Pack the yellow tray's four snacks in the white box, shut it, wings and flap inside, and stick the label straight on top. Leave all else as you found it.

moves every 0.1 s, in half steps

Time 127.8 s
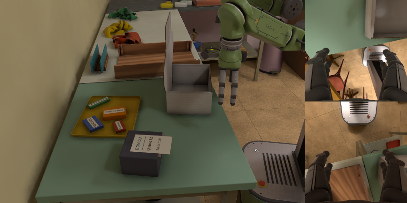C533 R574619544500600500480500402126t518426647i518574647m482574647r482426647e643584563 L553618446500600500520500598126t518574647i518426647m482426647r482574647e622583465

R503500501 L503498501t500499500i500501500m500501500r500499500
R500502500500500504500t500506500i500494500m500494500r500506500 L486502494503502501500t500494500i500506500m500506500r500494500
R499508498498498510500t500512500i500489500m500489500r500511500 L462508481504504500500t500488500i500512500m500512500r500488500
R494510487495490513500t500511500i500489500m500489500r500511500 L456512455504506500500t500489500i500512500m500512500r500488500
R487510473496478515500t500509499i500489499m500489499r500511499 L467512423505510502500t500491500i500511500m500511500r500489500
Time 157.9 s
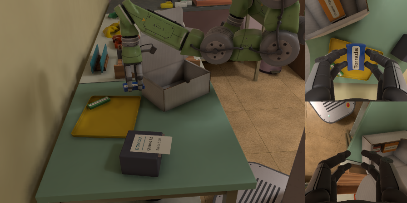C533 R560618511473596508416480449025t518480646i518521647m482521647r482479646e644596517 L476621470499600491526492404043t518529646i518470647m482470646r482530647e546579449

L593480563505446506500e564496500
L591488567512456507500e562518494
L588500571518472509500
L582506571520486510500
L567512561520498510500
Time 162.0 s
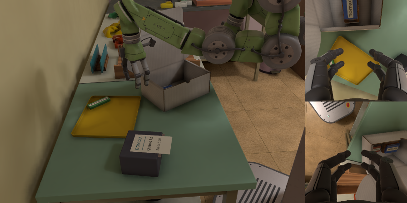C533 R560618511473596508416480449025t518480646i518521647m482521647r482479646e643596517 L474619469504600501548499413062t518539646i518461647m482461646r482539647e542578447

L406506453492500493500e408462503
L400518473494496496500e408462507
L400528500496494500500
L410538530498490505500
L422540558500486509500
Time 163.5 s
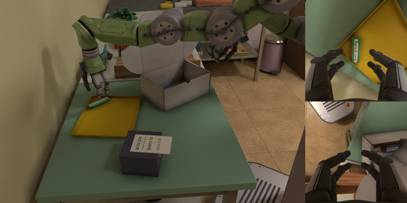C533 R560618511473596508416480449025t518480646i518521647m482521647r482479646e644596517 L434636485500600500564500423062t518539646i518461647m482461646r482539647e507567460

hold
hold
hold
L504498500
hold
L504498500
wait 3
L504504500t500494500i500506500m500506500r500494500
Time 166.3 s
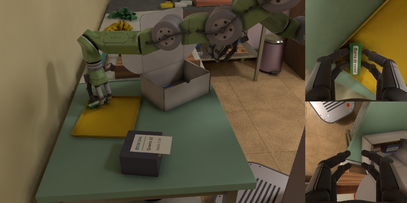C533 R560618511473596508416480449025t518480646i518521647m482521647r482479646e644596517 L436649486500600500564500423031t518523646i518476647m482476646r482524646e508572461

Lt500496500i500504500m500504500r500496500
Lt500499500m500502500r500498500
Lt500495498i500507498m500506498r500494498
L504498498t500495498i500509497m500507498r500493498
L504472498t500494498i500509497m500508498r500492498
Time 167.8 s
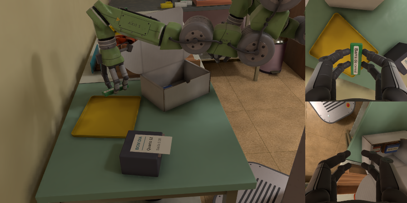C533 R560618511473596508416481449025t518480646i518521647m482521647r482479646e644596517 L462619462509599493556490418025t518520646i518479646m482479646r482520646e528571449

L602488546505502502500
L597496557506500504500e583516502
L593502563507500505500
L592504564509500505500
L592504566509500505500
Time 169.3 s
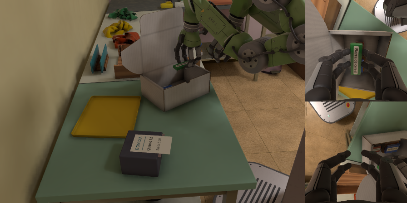C533 R560618511473596508416480449025t518480646i518521647m482521647r482479646e643596517 L526621508490599512554515417025t518520646i518479646m482479646r482520646e574587442

Le495530507
hold
hold
hold
L500500500
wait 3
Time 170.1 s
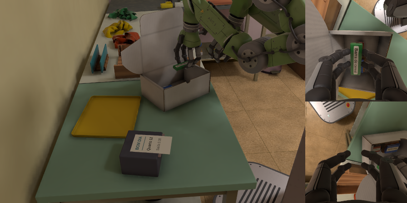C533 R560618511473596508416480449025t518480646i518521647m482521647r482479646e643596517 L525621508491599512554515417025t518520646i518479646m482479646r482520646e574587442

L500518500496500497500
L498542501492498493500e489516514
L499564503486498489500
L499578503482500486500
L498572501487500491500
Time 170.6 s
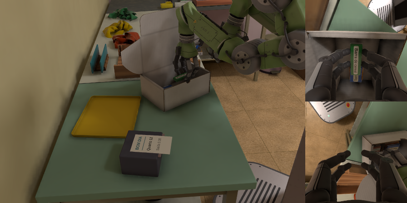C533 R560618511473596508416480449025t518480646i518521647m482521647r482479646e643596517 L525636508500600501555501417025t518520646i518479646m482479646r482520646e570590446

L500560500
L504544498
L504530498
L502512499
hold
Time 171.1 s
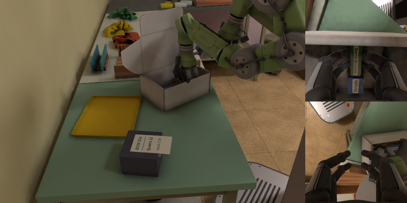C533 R560618511473596508416480449025t518480646i518521647m482521647r482479646e643596517 L525645508500600500555500417025t518520646i518479646m482480646r482520646e570594447

hold
R503502501 Lt500496499i500506498m500505498r500495498
R505504502502498499500 Lt500499500i500502500m500502500r500498500
R508508503 Lt500501500i500499500m500499500r500501500
R509510505502498499500 Lt500501500i500499500m500499500r500501500
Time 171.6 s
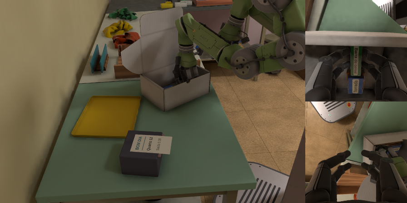C533 R561620512473596508417481448025t518480646i518521647m482521647r482479646e644597517 L525645508500600500555500417028t518522647i518478647m482478646r482522646e570594447

R510514506502498499500 Lt500502500i500498500m500498500r500502500
R509516509501498497500 L502496499t500502500i500498500m500498500r500502500
R508518512 L501478497t500504500i500495500m500495500r500504500
R507520514503500496500 L499456498t500504500r500504500
R506520517503500496500e502500499 L501430497504500503500r500504500e498480501
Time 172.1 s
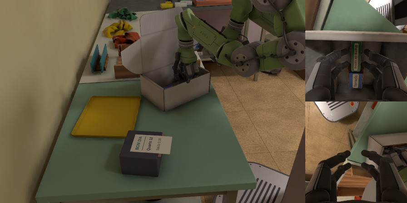C533 R563624515476597509417484446025t518480646i518521647m482521647r482479646e647598517 L525639508500600501555501417037t518526647i518474647m482474646r482526646e570592447

R505522520500502496500e505498497 L503410496507504505500t500502500e503484496
R504522518500504496500e501502497 L507408488513522509500i500499500
R503520519502504495500 L512420479515542513500
R501518520502504495500 L514452473509566509500
R499518521499504494500 L512484474497584504500
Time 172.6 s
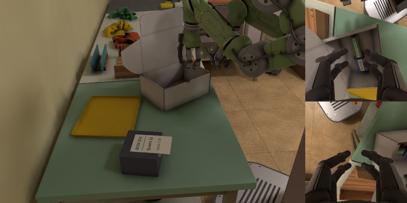C533 R564630520481598510415488449025t518480646i518521647m482521647r482479646e647599516 L527620504495599512520513403039t518528647i518472647m482473646r482528646e574590442

R494520521499506494500 L506502481494592501500
R495522522499506494500 L499506489495594503500
R495520522499506494500 L497506495497596504500
R494518521499506494500 L496506497498594505500
R493516521500508496500 L497504499500594504500e494500505
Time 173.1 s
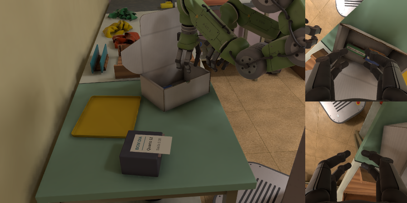C533 R562636527488599510411493454025t518480646i518521647m482521647r482479646e643600515 L527622501501599510437509423039t518528647i518472647m482473646r482528646e573592442

R493518521500508496500 L496506500502594504500
R494516519499508494500 L495506503503594505500e492498506
R494516521499506494500 L495506503504594507500
R495512518500506496500 L495504503505594506500
R496512515500506496500e494504501 L495506503504594505500e492496506
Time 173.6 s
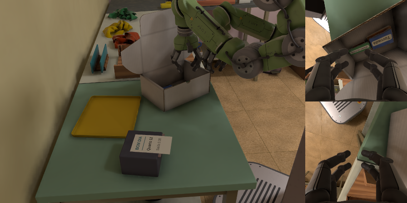C533 R560640532493599510408498460025t518480646i518521647m482521647r482479646e638600516 L525623502506599511400506501039t518528647i518472647m482473646r482528646e570592444

R495508512501504497500e486506503 L495506503505594506500e494492505
R495506509501504497500e487506502 L494506501507592505500
R499506507499504498500e490502503 L494504501507580505500
R498502505499502498500e496502502 L496502502506564504500e495494503
R499502503e496500500 L500502500504538503500
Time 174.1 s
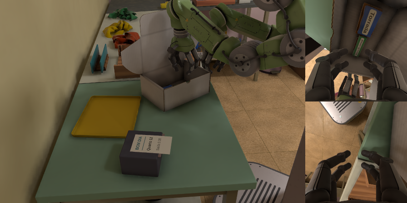C533 R559642534496599509407500463025t518480646i518521647m482521647r482479646e635601516 L524625503510599510426501567039t518528647i518472647m482473646r482528646e568591446

hold
L502498499
hold
R502498499
R502490499 L502490499
R502474499e500476500 L502474499e500474500
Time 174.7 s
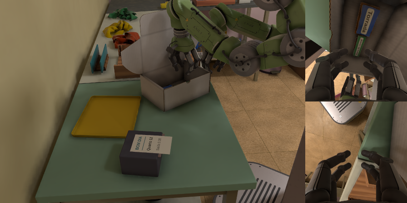C533 R559642535496599509407500463025t518480646i518521647m482521647r482479646e635600516 L524624503510599510427500569039t518528647i518472647m482473646r482528646e568590446

R502460499e500458500 L502460499e500458500
R502450499e500450500 L504450498e500450500
R502444499e498450501 L504442498e498446501
R502448499e500452500 L502446499e498448501
R502454499e500454500 L500454500e498454501
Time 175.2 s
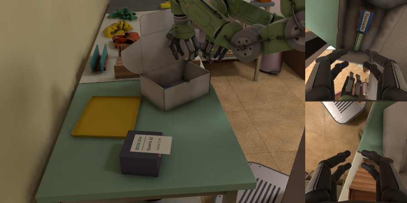C533 R559628535496599509407500463025t518480646i518521647m482521647r482479646e635588516 L524611503509599510427500569039t518528647i518472647m482473646r482528646e568577446

R502456499e500456500 L500458500e498456501
R502460499e500458500 L502460499e500460500
R502470499e502464499 L502468499e500468500
R502486499e504480500 Le499484498
Re500494500
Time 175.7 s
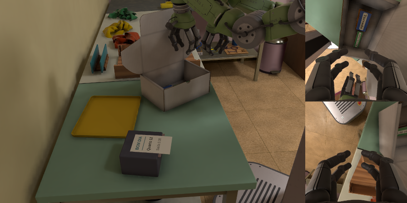C533 R559620535496599509407500463025t518480646i518521647m482521647r482479646e635578516 L524602503510599510427500569039t518528647i518472647m482473646r482528646e568568446

hold
hold
hold
B500501501
B495507509
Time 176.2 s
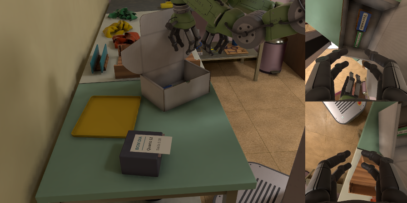C533 R559620534496599509407500463025t518480646i518521647m482521647r482479646e635578516 L523603503509599510427500568039t518528647i518472647m482473646r482528646e568568446

B485517525
B475529542
L502496481 B468536552
B467537553
R503496492 B472532545
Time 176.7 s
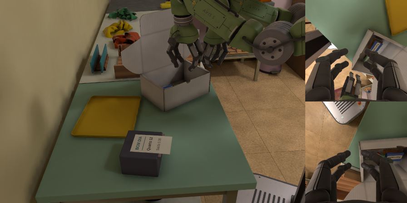C533 R551619499495599509415500448025t518480646i518521647m482521647r482479646e629578497 L521602462508599512417499555039t518528647i518472647m482473646r482528646e575568417

B482521530
B493508513
hold
hold
hold
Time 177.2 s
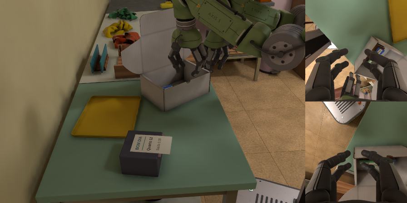C533 R550620495494600508416500445025t518480646i518521647m482521647r482479646e628578491 L521603458507599511415500552039t518528647i518472647m482473646r482528646e577568409

L500498487
R503494483
hold
hold
hold
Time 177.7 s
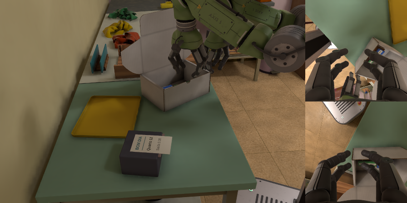C533 R550620493494599509417500445025t518480646i518521647m482521647r482479646e628578491 L522602454507599512415500552039t518528647i518472647m482473646r482528646e577568408

hold
R491504522
R480508541
R470514561
R464518576
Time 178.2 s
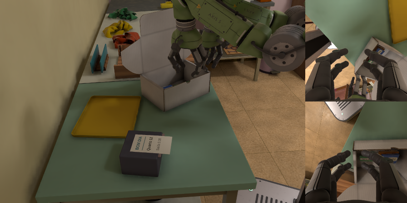C533 R545622504495600508417500445025t518480646i518521647m482521647r482479646e624579491 L522602455507599512415500552039t518528647i518472647m482473646r482528646e577568408

R468528567
R479538548
R490544525
R499542507
R502526499
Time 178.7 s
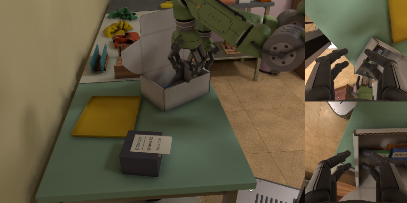C533 R540633513495600508417500445025t518480646i518521647m482521647r482479646e618582493 L521602455507599512415500552039t518528647i518472647m482473646r482528646e577568408

hold
hold
R502500499
Rt500502500i500497500m500497500r500502500
Rt500504500i500495500m500495500r500504500
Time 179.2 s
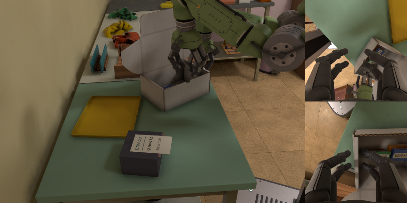C533 R540633513494599508417500445023t518480646i518519647m482520647r482480646e619583493 L521602455507599512415500552039t518528647i518472647m482473646r482528646e577568408

R502500499m500495500r500504500
Rt500504500i500495500m500495500r500504500
R502500499t500504500i500495500m500495500r500504500
Rt500504500i500495500m500495500r500504500
R503500501500498500500t500504500i500495500m500495500r500504500
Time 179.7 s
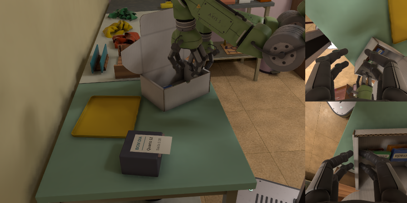C533 R540634513494599508417500445010t518487646i518513647m482513647r482486646e619583493 L521602455507599512415500552039t518528647i518472647m482473646r482528646e577568408

R504498507500486500500t500504500i500499500m500499500r500505500
R507496514500472500500t500501500i500497499m500497499r500501500
R505496524502456499500t500503499i500492497m500492497r500505498
R502498530502444499500t500505497i500486494m500488494r500510495
R499498525500450500500t500506497i500484493m500488494r500514494
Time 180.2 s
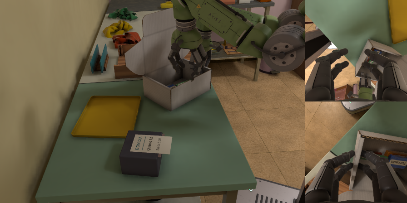C533 R541633518492599506441501419006t518491645i518513647m482507645r482485647e619582494 L521602455507599512415500552039t518528647i518472647m482473646r482528646e577568408

R497498517501462502500
R499498507501478502500m500492497r500515494
Ri500487494
R502496499m500491496
hold
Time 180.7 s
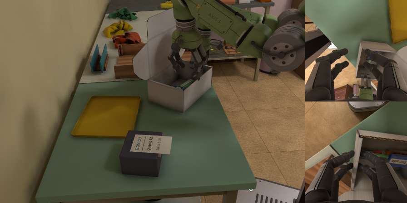C533 R540633520491599505452500412005t518491645i518512647m482507645r482486647e619582494 L521602455507599512415500552039t518528647i518472647m482473646r482528646e577568408

hold
hold
Rt500503499i500493497m500496498r500507497 L495496503t500495500i500505500m500504501r500496501
Rt500501500i500500501m500499500r500501500 L487492509
Rt500499500i500501500m500501500r500499500 L478488513t500495500i500505500m500504500r500496500
Rt500498500i500501500m500502500r500498500 L469486518t500497499i500504499m500504499r500495499
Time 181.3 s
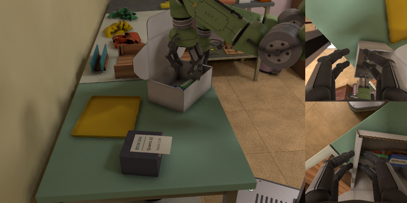C533 R540633520491599505452500412008t518490646i518514648m482508646r482484647e619582494 L518601457507599512415500552030t518523647i518477647m482476647r482524647e574567410

Rt500498499i500502499 L462484523t500489497i500515495m500515495r500484495
R502494499t500497500i500503500m500503500r500498500 L459482525501498502500t500497499i500504499m500504499r500496499
R502476499t500493501i500507500m500510501r500494500 L459480525t500493498i500511497m500511497r500489497
R502454499500498500500t500492501i500506500m500510501 L459480525t500505502i500493503m500494503r500506503
R503434501500492500500m500508501r500497500 L459480525m500494502r500506502
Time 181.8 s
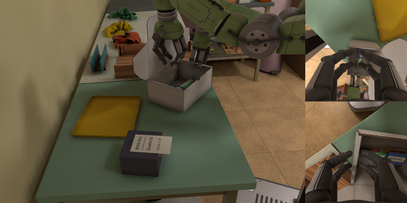C533 R540628520490599505453500412021t518483646i518519647m482516646r482479647e619580494 L507597464507599512414500552013t518516645i518487644m482486644r482514644e563562417

R504422507500482500500e493486504 L457480526501498502500e460472524
R502414521503456501500m500502500e489496505 L457480526e462468523
R501412535503430501500t500499501m500502500e484498508 L457480526i500499500e460470524
R502410541503416501500e480496514 L457482526e460472524
R499408543504412503500e477492516 L457480526501498502500e462470523
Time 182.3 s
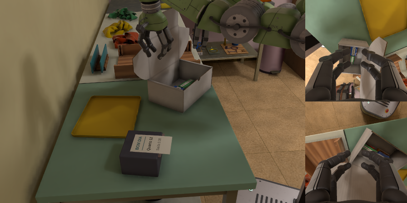C533 R541605526486599502498502400026t518479647i518521647m482521647r482478647e614577498 L495592471507599512414500551026t518521647i518479647m482479646r482521646e552554424

R489414546505412502500 L459480525
R477422549504414500500 L459480525
R465438551502416499500 L462482523
R451454551499422498500 L467484518
R451476542498442496500 L474488515
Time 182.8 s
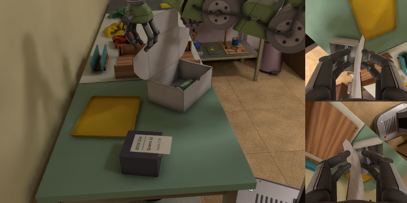C533 R533587539488599492569503428026t518479647i518521647m482521647r482478647e601558508 L483587478507599512414500550026t518521647i518479647m482479646r482521646e542547431

R460490528498462496500 L483490511
R479496512 L493494504
R496498502501494502500
L505496496501498502500
hold
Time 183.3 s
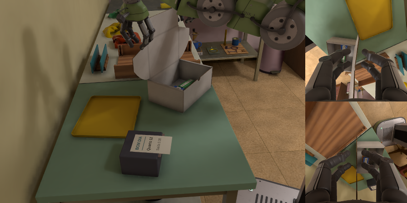C533 R527586543491599489581501442026t518479647i518521647m482521647r482478647e594552512 L481586480506599512413499550026t518521647i518479647m482479646r482521646e540546432

hold
hold
R497502499
L501500497
hold
